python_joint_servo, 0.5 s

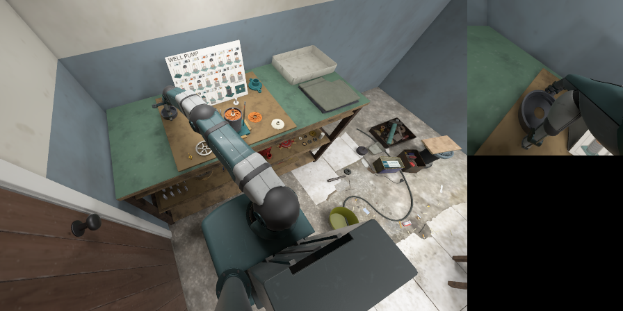R joints -12 81 36 25 16, 835 187 36, 1 17 -98, 100 -2 0, 96, tips 15 -12 123, 21 106 124, 4 106 125. Torso joints 692. Base. Head -24 60. Camera 1 145 797, 46 -21 -86, -41 -91 0
arm.servo_j([-0.206, 1.407, 0.630, 0.436, 0.286])
arm.gripper.move(0.096)
arm.move_thumb(0.015, -0.012, 0.123)
arm.move_index(0.021, 0.106, 0.124)
arm.move_middle(0.004, 0.106, 0.125)
torso.move(0.692)
base.move(0.000, 0.000, 0.000)
head.move(-0.425, 1.042)

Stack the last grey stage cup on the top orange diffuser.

arm.servo_j([-0.207, 1.412, 0.625, 0.436, 0.286])
arm.gripper.move(0.086)
arm.move_thumb(0.015, -0.002, 0.124)
arm.move_index(0.021, 0.097, 0.125)
arm.move_middle(0.004, 0.100, 0.125)
